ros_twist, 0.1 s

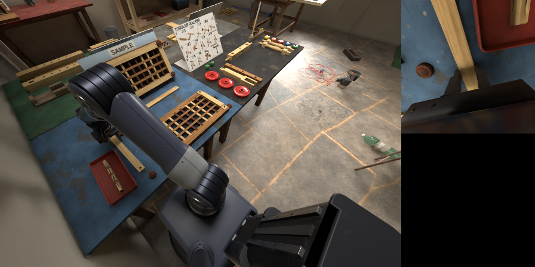R 578 123 14, 0 0 -100, -3 100 0, 32. Base. Head -46 56. Camera -9 102 664, 39 -41 -83, -72 -69 0

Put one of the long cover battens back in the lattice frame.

twist: {linear: {x: -0.002, y: -0.014, z: 0.132}, angular: {x: 0.00, y: 0.00, z: 0.00}}
gripper: {position: 0.018}
cmd_vel: {linear: {x: 0.000, y: 0.000}, angular: {z: 0.00}}
head: {pan: 0.00, tilt: 0.00}
